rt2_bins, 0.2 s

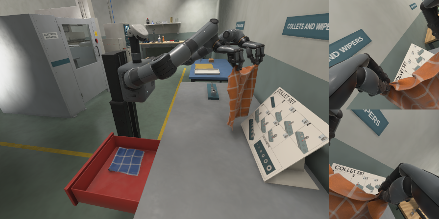R 661 -174 1235, 34 -28 -90, 71 -56 44, 0, tips 16 40 124, 24 51 125, 6 48 123, -14 42 56. L 784 -28 1232, 30 -30 -90, -62 66 -43, 0, tips 16 -36 125, 24 -51 125, 6 -48 125, -14 -43 56. Base. Camera 480 -994 1430, -22 85 -48, 97 22 -5

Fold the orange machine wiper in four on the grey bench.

0 128 128 128 128 128 128 255 128 128 128 128 128 128 128 128 128 128 128 128 128 128 128 128 128 128 255 128 128 128 128 128 128 128 128 128 128 128 128 128 128 128
